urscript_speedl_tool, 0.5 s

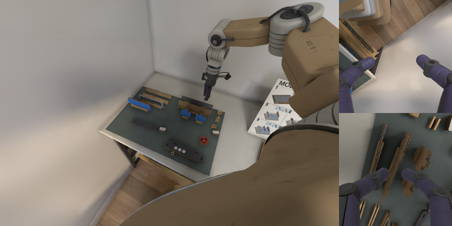R 193 502 510, -1 100 -5, -11 -5 -99, 17, tips 0 -17 146, 0 17 147. L -338 148 -93, -1 100 0, -87 -1 -48, 60, tips 0 39 146, 0 -38 146. Base. Head -31 52. Camera 651, 0 79 62, 100 0 0

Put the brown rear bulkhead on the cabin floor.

speedl(in_tool([0.005, 0.002, 0.000, 0.00, 0.00, 0.00]), a=5) # right
rq_move(220) # right
set_thumb([0.000, 0.000, 0.000]) # right
set_index([0.000, 0.000, 0.000]) # right
speedl(in_tool([0.005, -0.004, -0.002, 0.00, 0.00, 0.00]), a=5) # left
rq_move(133) # left
set_thumb([0.000, 0.000, 0.000]) # left
set_index([0.000, 0.000, 0.000]) # left
set_base([0.015, 0.007, 0.036])
set_head([0.00, 0.00])
